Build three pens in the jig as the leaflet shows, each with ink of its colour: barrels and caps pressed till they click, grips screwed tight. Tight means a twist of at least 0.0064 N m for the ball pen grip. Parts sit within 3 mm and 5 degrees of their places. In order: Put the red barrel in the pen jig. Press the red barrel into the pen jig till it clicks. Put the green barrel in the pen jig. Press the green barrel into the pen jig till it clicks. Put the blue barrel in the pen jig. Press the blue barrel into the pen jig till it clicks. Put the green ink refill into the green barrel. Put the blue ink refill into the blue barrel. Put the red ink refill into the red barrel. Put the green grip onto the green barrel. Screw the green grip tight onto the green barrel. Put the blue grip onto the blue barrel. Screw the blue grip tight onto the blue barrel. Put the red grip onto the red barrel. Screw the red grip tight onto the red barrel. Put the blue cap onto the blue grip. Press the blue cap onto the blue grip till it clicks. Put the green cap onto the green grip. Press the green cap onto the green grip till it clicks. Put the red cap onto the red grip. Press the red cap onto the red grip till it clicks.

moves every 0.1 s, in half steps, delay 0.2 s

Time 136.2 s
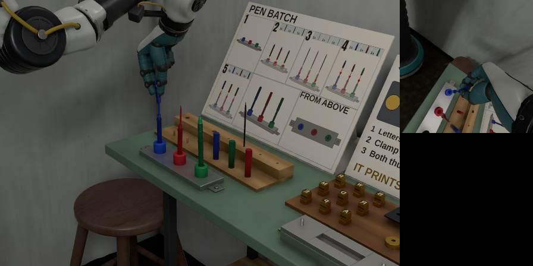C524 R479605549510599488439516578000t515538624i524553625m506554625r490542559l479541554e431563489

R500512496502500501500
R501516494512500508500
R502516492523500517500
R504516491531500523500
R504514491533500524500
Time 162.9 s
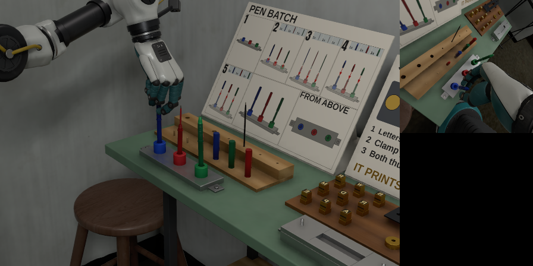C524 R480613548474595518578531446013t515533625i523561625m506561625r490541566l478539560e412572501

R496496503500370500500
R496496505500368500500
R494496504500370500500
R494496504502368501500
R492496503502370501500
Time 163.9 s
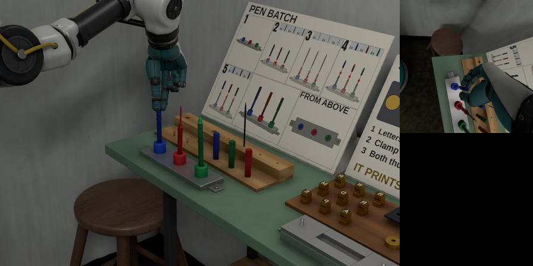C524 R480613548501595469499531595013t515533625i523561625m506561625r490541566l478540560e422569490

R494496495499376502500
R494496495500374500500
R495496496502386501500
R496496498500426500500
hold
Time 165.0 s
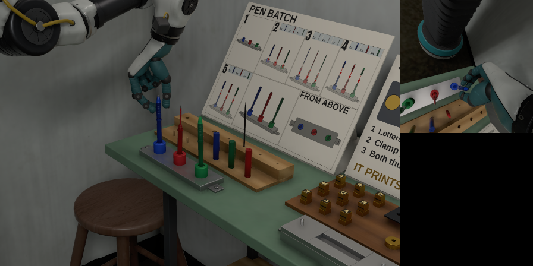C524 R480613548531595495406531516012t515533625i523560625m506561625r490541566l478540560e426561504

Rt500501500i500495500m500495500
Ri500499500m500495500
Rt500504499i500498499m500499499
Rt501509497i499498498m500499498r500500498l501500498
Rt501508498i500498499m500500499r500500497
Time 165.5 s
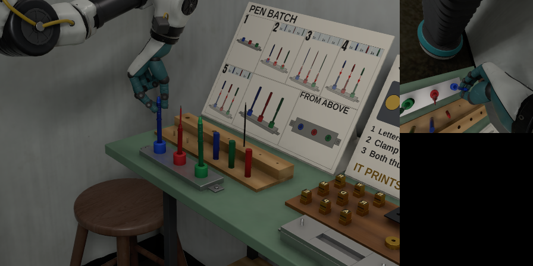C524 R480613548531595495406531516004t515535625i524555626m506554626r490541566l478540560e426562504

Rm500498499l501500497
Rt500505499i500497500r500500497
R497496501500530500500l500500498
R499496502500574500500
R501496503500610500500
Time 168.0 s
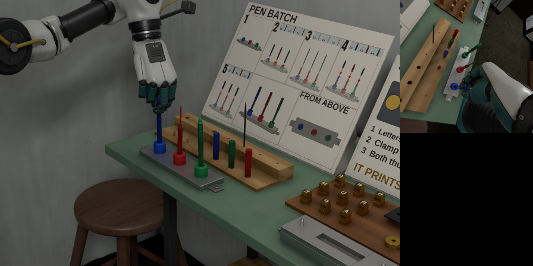C524 R480613548489595530534531411000t512540624i524554626m507556625r490541560l478541554e413569505

R496496498500504500500r500500501
Ri499499499l501500501
hold
hold
hold
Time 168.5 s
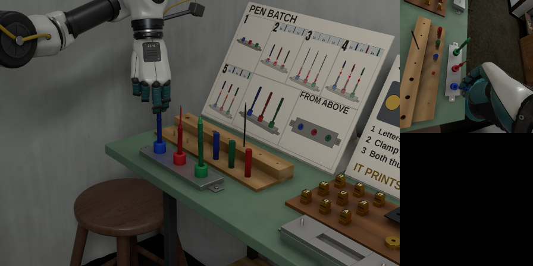C524 R480613548495595530516531406000t512540624i524554625m507556626r490541560l479541554e415567508

Rt503501499i499500500m500498499r500500501l501500501
Rt503496500i500504500m500503499r500499503l501499502
Rt503492500i500508500m500506499r500498504l501498503
Rt502491500i500508500m500507500l500498503
Ri500506500r500500502l500500502
Rt500497500r500500502l500500501
Ri500501500l500500501
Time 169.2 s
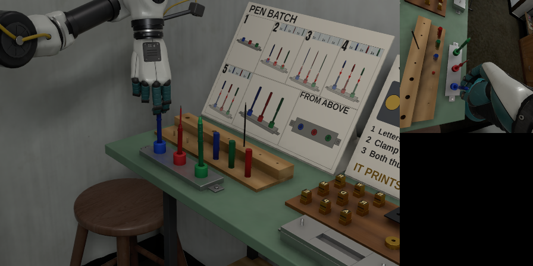C524 R480613548495595530516531406013t515533624i524561625m507561625r490540564l479539558e415567508

Rr500500501l500500501
R497492501496488498500i500499500
R499486502490470498500
R497474505483442494500
R497462505480420491500
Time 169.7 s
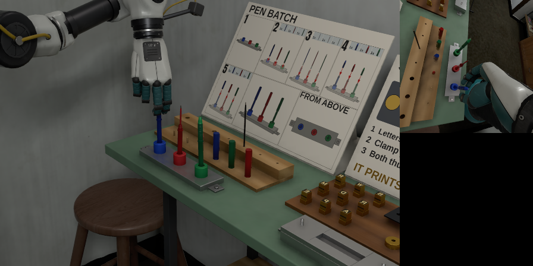C524 R480613548494596529521529407019t515530624i524563625m507564625r490540566l479539559e415567508

R496446503485430491500
R500436500493454492500
R513448501499456493500
R523476502500436491500
R531506504500418487500
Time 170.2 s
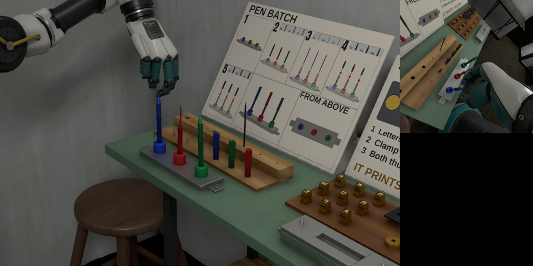C524 R480602548489599513565517426018t515530624i524563625m507564625r490540566l479539560e410569508

R531524504502410486500
R531534505502410486500
R531536505502410486500
R531536505502412486500
R531536505501410487500
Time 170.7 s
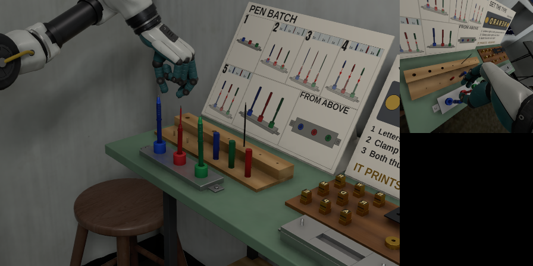C524 R488606549492599507598509485018t515530624i524563625m507564625r490540566l479539560e410574498

R531536504501410487500
R531536504503410488500
R531536504504412486500
R531534504504414486500
R525536503503428488500
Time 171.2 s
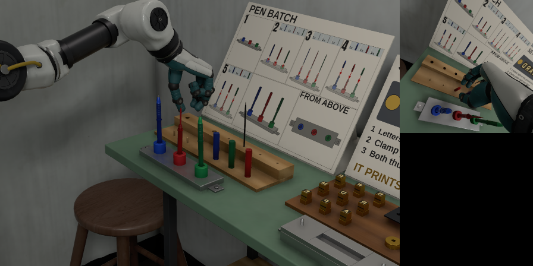C524 R496615550498600504582499557018t515530624i524563625m507564625r490540566l479539560e416574483

R519540502503444493500
R508532502502468496500
hold
R498500499
hold
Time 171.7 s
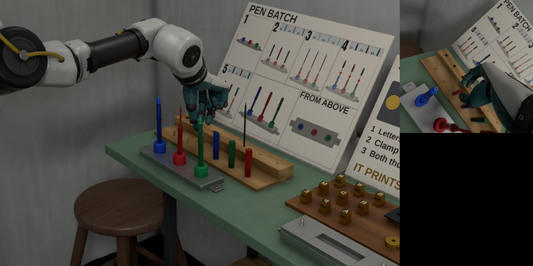C524 R502624551503600505547494588018t515530624i524563625m507564625r490540566l479539560e425569481

R498496499
R498500499
R498516499
R496532498
R496542498
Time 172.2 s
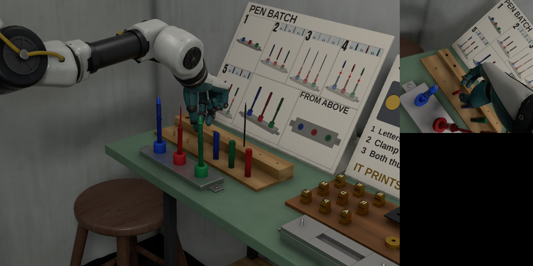C524 R502625551503600506547493588018t515530624i524563625m507564625r490540566l479539560e425569481

R496540498
R496524500
hold
hold
hold
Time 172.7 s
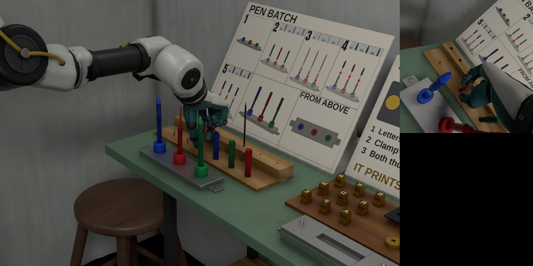C524 R502634551503600506547494588018t515530624i524563625m507564625r490540566l479539560e425569484

Rt500501500i500498500m500498500
Rt500504500i500496500m500495500
Ri500496500
Rt500504500i500495500m500495500
Rt500503500i500495500m500495500
Rt500503500i500495500m500495500
Rt500503500i499495500m500495500
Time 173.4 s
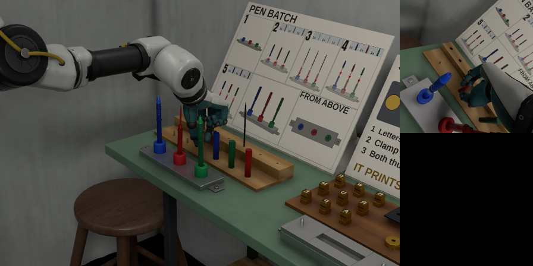C524 R502634551503600506547493588010t515534624i524559625m507559625r490540566l479539560e425569484

Rt500503500i499495500m500495500
Rt500501500i499499500m500499500
Rt500505498i499498498m499498498r500501498l500500499
Rr500500497l501500497
R496480498500498500500t501507498i500496499m500496498
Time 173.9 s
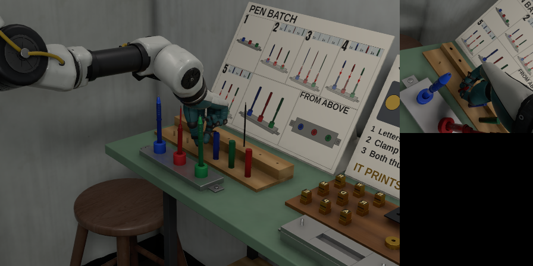C524 R502634551503600506547493588002t515536625i524553626m507553626r490540566l479539560e425569484

R496456498500494500500m500497499r500500497
R493432490500480500500t501505499r500500497l500500498
R486422478500462500500t500505499
R479418468500442500500r500501498l500501498
R476420462502428501500
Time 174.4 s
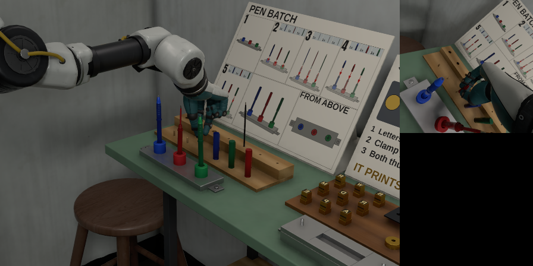C524 R501627550503600506543493590000t515538624i524553626m506552625r490540562l479539556e426569481

R475422460501418503500
R475422460501416503500m500497499r500501499l500501499
R472422461499418502500
R472422461500418500500
R477440465501430503500
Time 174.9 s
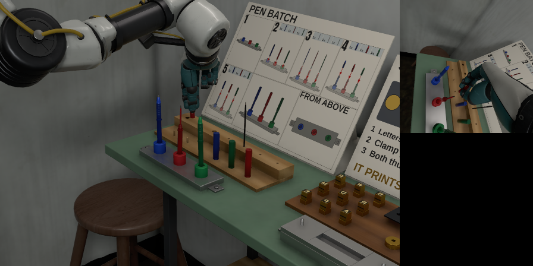C524 R496609542500600507487493599000t515538624i524553626m506552625r490541560l479540554e437560471

R482466472501446503500
R488488483499468502500
R492494494499484502500
hold
hold
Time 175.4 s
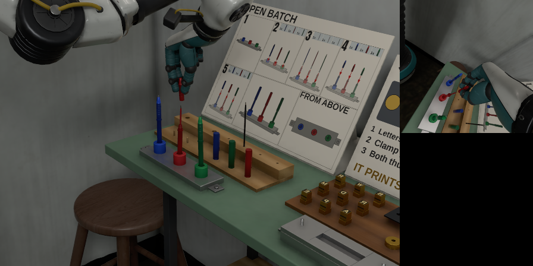C524 R492598534496600506440493580000t515537624i524553626m506552625r490542559l479541554e443553473

hold
R496510498
R496524500
R496528500
R495522502497500496500
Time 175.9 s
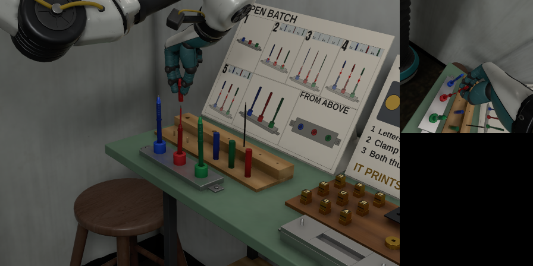C524 R492599534495600505438493578000t515537624i524553626m506552625r490542559l479541554e443552475

R494512504487500490500
R490506507476500480500
R489500510470500475500
R489498508470500475500
R493500506479500484500
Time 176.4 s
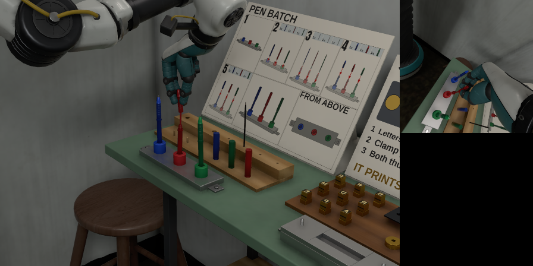C524 R491604534504600495438506578000t515537624i524553626m506552625r490542559l479541554e441555478

R497504501
R499508497
R500510496502500501500
R501514494511500510500
R502516492525500518500
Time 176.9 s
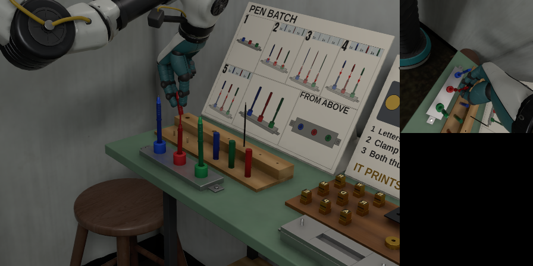C524 R491606535513598484439521577000t515537624i524553626m506552625r490542559l479541554e437559483

R502514490531500523500
R502514490531500523500
R501510494521500516500
R499506497
R495504502
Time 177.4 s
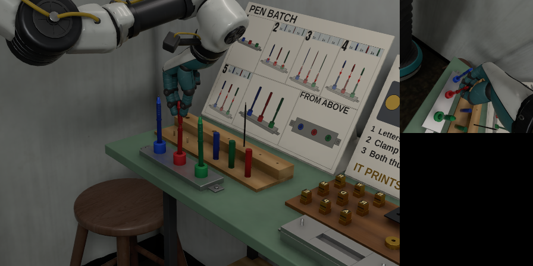C524 R491611534497600503438496578000t515537624i524553626m506552625r490542559l479541554e440555479

R495504502
hold
hold
hold
R496500498500534500500
R495500497500568500500
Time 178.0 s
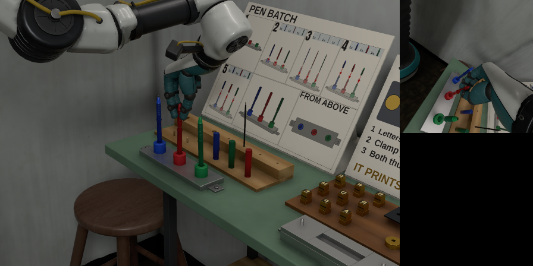C524 R491612534496600505438493578000t515537624i524553626m506551625r490542559l479541554e441555480

R491500496500590500500
R490498498501592498500
R491498500503590499500
R492498503503590499500
R494500504502592501500
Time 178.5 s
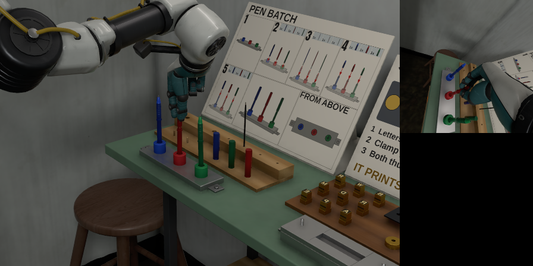C524 R491612534499600506484494598000t515538624i524553626m506551625r490542559l479541554e435560460

R494500504501592498500
R496498505501592498500
R496498503501596498500
R496500503500600500500
R496500503498606499500
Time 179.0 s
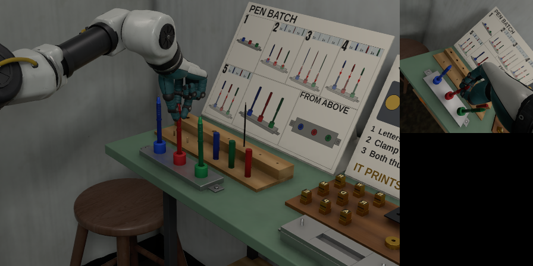C524 R490612534504600506555493583000t515538624i524553626m506551625r490542559l479541554e421569453

R498500504498612499500
R498500504498620499500
R498500504498626499500
R497498505498628499500
R498498504496628498500
